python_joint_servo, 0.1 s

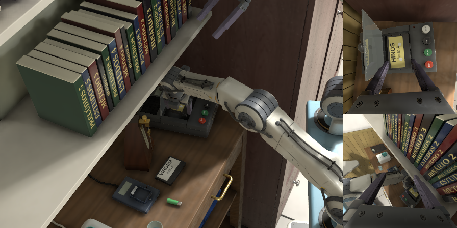R joints 14 -10 84 37 72 131, 672 -139 505, 63 44 -64, 57 -82 0, 80. L joints -31 57 50 20 60 104, 791 -209 93, 5 -38 -92, -98 14 -11, 63. Torso joints 718. Camera 545 859 1257, 17 -66 -74, -98 -17 -8
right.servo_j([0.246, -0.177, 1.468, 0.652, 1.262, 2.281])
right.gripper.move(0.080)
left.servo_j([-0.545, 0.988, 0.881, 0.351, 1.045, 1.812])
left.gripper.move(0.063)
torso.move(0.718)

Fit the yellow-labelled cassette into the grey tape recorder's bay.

right.servo_j([0.247, -0.177, 1.468, 0.653, 1.262, 2.280])
left.servo_j([-0.551, 1.034, 0.800, 0.347, 1.071, 1.829])
left.gripper.move(0.057)
